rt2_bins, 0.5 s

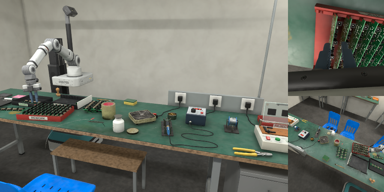R 224 -703 87, 13 -9 -99, 89 46 8, 20. Base. Camera 1426 -1806 569, -30 91 -30, 95 31 0

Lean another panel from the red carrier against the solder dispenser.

0 126 138 130 142 151 79 208 128 128 128
